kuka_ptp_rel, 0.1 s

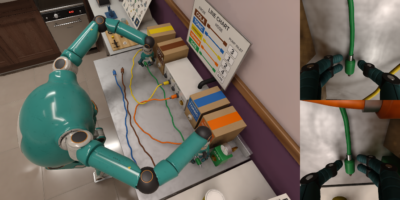R joints 104 78 -74 76 86 -92 22, 595 -437 19, 2 -21 -98, 100 1 2, 29, tips 0 -24 145, 12 22 146, -12 23 147. L joints 132 66 -111 85 104 -80 42, 583 294 19, -1 20 -98, -100 -2 1, 30, tips 0 24 145, 12 -23 146, -12 -23 146. Torso joints 373. Base. Camera 263 -603 995, 20 51 -83, 93 -36 0

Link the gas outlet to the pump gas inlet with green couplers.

R: PTP_REL {A1 0.03, A2 -0.07, A3 -0.01, A4 -0.10, A5 -0.01, A6 -0.03, A7 -0.03}
R: GRIP(29.6)
R: SET_index({index_x 0.0, index_y 1.3, index_z 0.2})
L: PTP_REL {A1 -0.03, A2 -0.03, A3 0.01, A4 -0.11, A5 0.02, A6 0.00, A7 -0.08}
L: SET_index({index_x 0.0, index_y 0.2, index_z 1.0})
